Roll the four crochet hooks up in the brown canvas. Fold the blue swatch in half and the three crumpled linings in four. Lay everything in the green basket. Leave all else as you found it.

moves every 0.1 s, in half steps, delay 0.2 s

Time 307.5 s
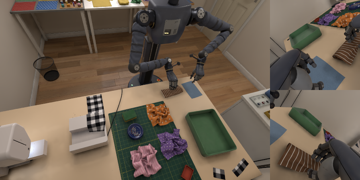C554 R601721420510593465527464411026t515526624i521567625m504567625r488568622l473569609e515678429 L644713435480596483502518598025t515481624i515425625m506457574r490460566l478461560e710641517

R514488506511500503500
R513490507508500503500
R510494506505500502500e513496495
R506496503504500500500
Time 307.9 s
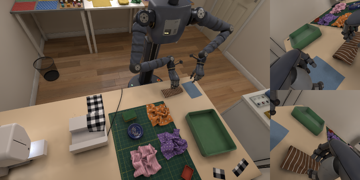C554 R604719422508596473528472408026t515526624i521567625m504567625r488568622l473569609e518677428 L644713435480596483502518598025t515481624i515425625m506457574r490460566l478461560e710641517

R503498501503500501500
hold
hold
R501500502
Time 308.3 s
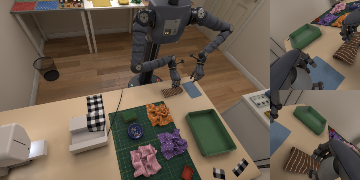C554 R605718422507597475528474407026t515526624i521567625m504567625r488568622l473569609e519677427 L644713435480596483502518598025t515481624i515425625m506457574r490460566l478461560e710641517

R501500506497500499500
R502502508497498499500
R501502511496496497500
R502502512495496498500
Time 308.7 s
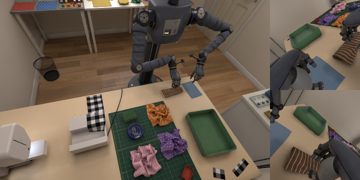C554 R605718423508596474528473408026t515526624i521567625m504567625r488568622l473569609e519677428 L644713435480596483502518598025t515481624i515425625m506457574r490460566l478461560e710641517

R504502516492496497500
R504506516492496497500
R504508516491494496500
R505510513491494496500
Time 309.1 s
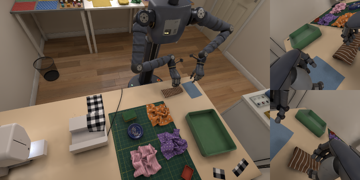C554 R606719426510595469530468410026t515526624i521567625m504567625r488568622l473569609e520678429 L644713435480596483502518598025t515481624i515425625m506457574r490460566l478461560e710641517

R504512512489494497500
R505514509489492497500
R505514506491492496500
R504516503
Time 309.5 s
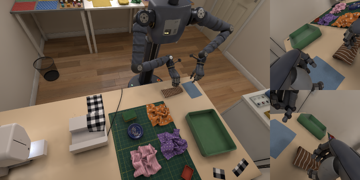C554 R607721428515592463534460415026t515526624i521567625m504567625r488568622l473569609e520680430 L644713435480596483502518598025t515481624i515425625m506457574r490460566l478461560e710641517

R504516498497500499500e506500499
R504516498
R503514496
R501514497
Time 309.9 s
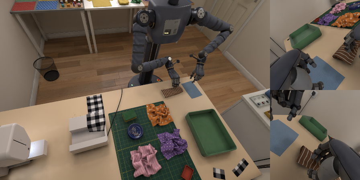C554 R608724428516590461535457417026t515526624i521567625m504567625r488568622l473569609e521680431 L644713435480596483502518598025t515481624i515425625m506457574r490460566l478461560e710641517

R501510497
R502508499
R502506499
hold
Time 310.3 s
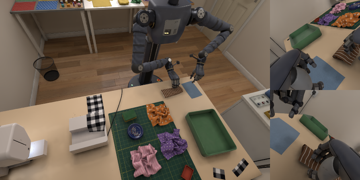C554 R609727428516590461535457416025t515527624i521567625m504567625r488568622l473569609e521680431 L644713435480596483502518598025t515481624i515425625m506457574r490460566l478461560e710641517

hold
Rt501502501i500497500m500496500r500495500l500496500
Rt501503501i500496500m500495500r500494500l500495500
Rm500495500r500494500l500495500
R499502498t500504500i500496500m500495500r500494500l500494500
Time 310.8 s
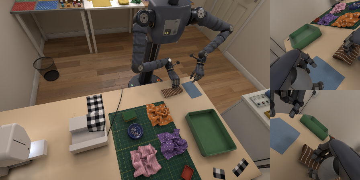C554 R609727428516591461535458416020t515530624i521565625m504564625r488564622l472566609e521681431 L644713436480596483502518598025t515481624i515425625m506457574r490460566l478461560e710641517

Rt500504500i500496500m500495500r500494500l500494500
Rt500504500i500496500m500495500r500494499l500494500
Rt500504500i500496500m500495500r500494499l500494500
Rt500504500i500496500m500495500r500494500l500494500
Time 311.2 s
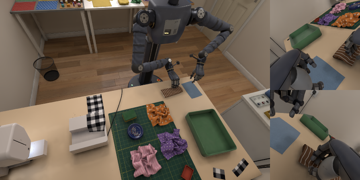C554 R609727428516591461535458416011t515533624i521561625m504559625r488558622l472560609e521681431 L644713435480596483502518598025t515481624i515425625m506457574r490460566l478461560e710641517

Rt500505500i500496500m500495500l500494500
Rt500505500i500496500m500494500r500495500l500494500
Rt500505500i500495500m500494500r500495500l501495500
Rt500505500i500495500m500494500
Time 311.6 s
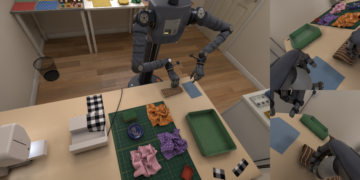C554 R609727428516591461535457416000t515539625i521555625m504552626r488551622l472552610e521681431 L644713435480596483502518598025t515481624i515425625m506457574r490460566l478461560e710641517

Rt500505500i500495500
Rt500506499i500494499
Rt500505499i499497499m500498499
Rt500508497i499495498m500497498
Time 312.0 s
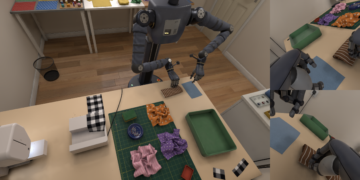C554 R609727428516591461535457416000t515542625i522552626m504548626r488547622l473549610e521681431 L644713435480596483502518598025t515481624i515425625m506457574r490460566l478461560e710641517

Rt501512496i499494498m501496498
Rt502515495i499494498m501496498
Rm501496498
hold
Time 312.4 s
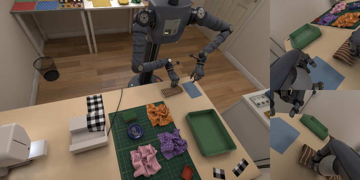C554 R609727428516591461535457416000t515542625i521550626m504547626r488547622l473549610e521681431 L644713435480596483502518598025t515481624i515425625m506457574r490460566l478461560e710641517

hold
R501498497497500499500
hold
R503498496496500497500
R503498496496500497500
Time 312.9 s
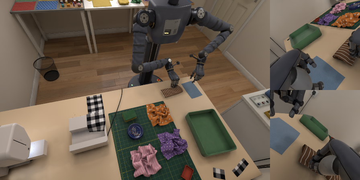C554 R609727427516590460535456417000t515543625i521551626m504547626r488547622l473549610e521681431 L644713435480596483502518598025t515481624i515425625m506457574r490460566l478461560e710641517

R500498496496500497500
R500498496495500498500
R502498495
R503498496496500497500
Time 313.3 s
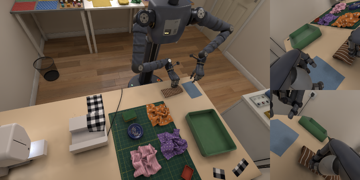C554 R609726426518588457534453418000t515543625i521551626m504547626r488547622l473549610e521681431 L644713435480596483502518598025t515481624i515425625m506457574r490460566l478461560e710641517

R501498497496500497500
R499500498497500499500
R501500497497500499500
hold
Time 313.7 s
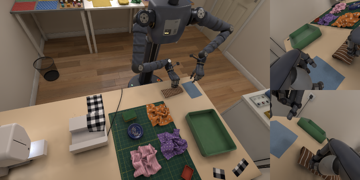C554 R610726425519587455533451420000t515543625i521551626m504547626r488547622l473549610e521681431 L644713435480596483502518598025t515481624i515425625m506457574r490460566l478461560e710641517

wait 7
R500498500
R501498497503502501500
R500498496504504503500
R500496496506504503500
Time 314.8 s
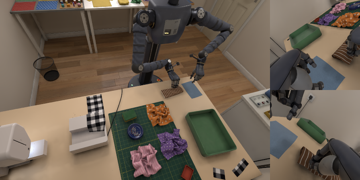C554 R610726425519587454533450420000t515543625i521551626m504547626r488547622l473549610e521681432 L644713435480596483502518598025t515481624i515425625m506457574r490460566l478461560e710641517

R502496495509504504500
R503494492511502503500
R503496492512500505500e502490487
R503496489512500505500
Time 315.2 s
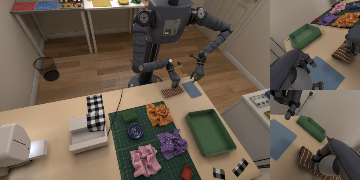C554 R610725424516590459532456416000t515543625i521551626m504547626r488547622l473549610e522680431 L644713435480596483502518598025t515481624i515425625m506457574r490460566l478461560e710641517

R503496489512502505500
R503498489511500503500
R503498489511500503500
R502498487511500503500
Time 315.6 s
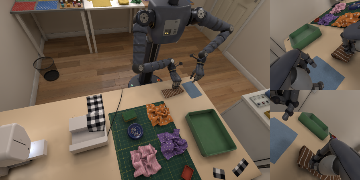C554 R611725422512593467533464412000t515543625i521551626m504547626r488547622l473549610e522678429 L644713435480596483502518598025t515481624i515425625m506457574r490460566l478461560e711641517

R502498487508500503500
R503498489506500503500
R503498489506500503500
R503500489508500503500
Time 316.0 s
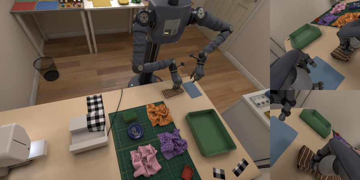C554 R611725420510596473534471410000t515543625i521551626m504547626r488547622l473549610e522677427 L644713435480596483502518598025t515481624i515425625m506457574r490460566l478461560e711641517

R502500487508500503500
R502498487508500503500
R503500489506500503500
R503500489506500503500e503488489
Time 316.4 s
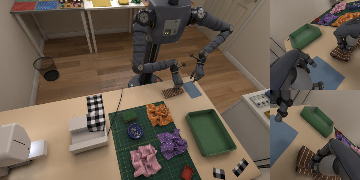C554 R612725418508597479534477409000t515543625i521551626m504547626r488547622l473549610e522676426 L644713435480596483502518598025t515481624i515425625m506457574r490460566l478461560e711641517

R503498489505500502500
R502498487505500502500
R502500490505500502500
R503500492505500502500
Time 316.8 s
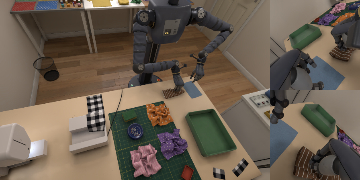C554 R612724416506598483535482408000t515543625i521551626m504547626r488547622l473549610e523674425 L644713435480596483502518598025t515481624i515425625m506457574r490460566l478461560e710641517

R502500495
R502498495503500501500
hold
hold
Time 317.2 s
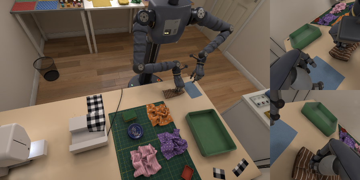C554 R613725414505599487535486407000t515543625i521551626m504547626r488547622l473549610e523673424 L644713435480596483502518598025t515481624i515425625m506457574r490460566l478461560e710641517

hold
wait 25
R501500497
R501500493503500501500
R502500490
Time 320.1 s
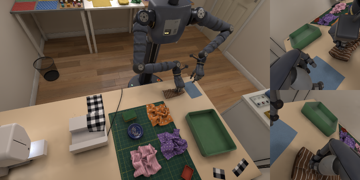C554 R613724414505599487535486407000t515543625i521551626m504547626r488547622l473549610e523673424 L644713435480596483502518598025t515481624i515425625m506457574r490460566l478461560e710641517

R503500489505500502500
R504502487505500502500
R504500487505500502500
R502502487505500502500
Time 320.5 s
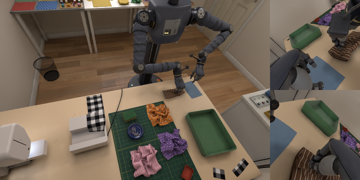C554 R613725411504599490535490407000t515543625i521551626m504547626r488547622l473549610e523672423 L644713435480596483502518598025t515481624i515425625m506457574r490460566l478461560e710641517

R504502487505500502500
R504504487506500503500
R502504487506500503500
R502506486505500502500
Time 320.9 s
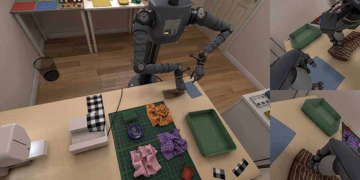C554 R614725409502600495535495407000t515543625i521551626m504547626r488547622l473549610e524671422 L644713436480596483502518598025t515481624i515425625m506457574r490460566l478461560e710641517

R502508487505500502500
R502510487
R502512487504500503500
R501514488
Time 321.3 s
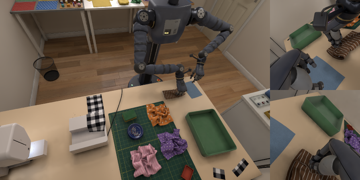C554 R615725406501600498535498406000t514543625i521551626m504547626r488547622l473549610e525671422 L644713436480596483502518598025t515481624i515425625m506457574r490460566l478461560e710641517

R501514488
R501514488e503496496
R501514488
R502506487500500500500
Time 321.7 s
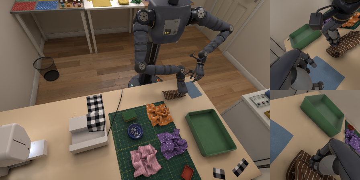C554 R615727403500600500535500406000t515544625i521552626m504547626r488547622l473549610e526670421 L644713436480596483502518598025t515481624i515425625m506457574r490460566l478461560e710641517

R502500487
R502500487
R502500487
R502500487
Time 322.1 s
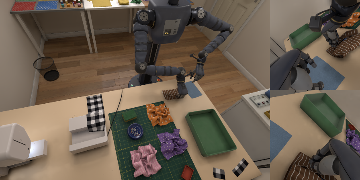C554 R616728401500600500535500406000t515544625i521552626m504547626r488547622l473549610e526669420 L644713436480596483502518598025t515481624i515425625m506457574r490460566l478461560e710641517

R502500487
R502500487
R502500490
R502500490
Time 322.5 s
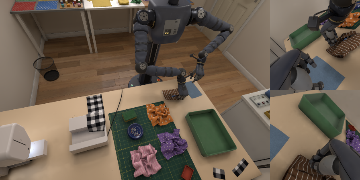C554 R617728398500600500535500406000t515544625i521552626m504547626r488547622l473549610e527669420 L644713435480596483502518598025t515481624i515425625m506457574r490460566l478461560e710641517

R501500493
R502500495
hold
hold
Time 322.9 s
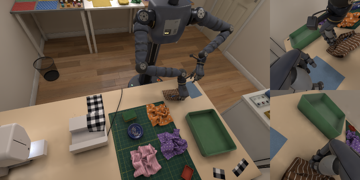C554 R617728396500600500535500406000t515544625i521552626m504547626r488547622l473549610e527668420 L644713435480596483502518598025t515481624i515425625m506457574r490460566l478461560e710641517

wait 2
R500496500
R500490500497500499500
R501484497494500497500
R502478499492500497500
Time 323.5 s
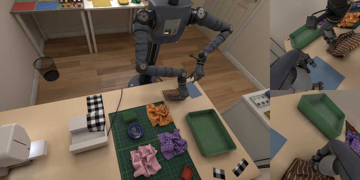C554 R617727396500600499535499406000t515544625i521552626m504547626r488547622l473549610e527668420 L644713435480596483502518598025t515481624i515425625m506457574r490460566l478461560e710641517

R501472502491500496500
R500468504488500495500e492490493
R495468512488500495500
R491470518489500497500t500499499i500498499m500503499r500504500l500504500
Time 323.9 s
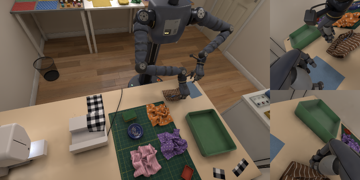C554 R617721396503600492535491407000t515544625i521552626m504547626r488547622l473549610e526667419 L644713435480596483502518598025t515481624i515425625m506457574r490460566l478461560e710641517

R486480525489500497500
R484488526487500496500
R481496528488500495500t501505499i500499500m500501500
R477502530488500495500t501507499
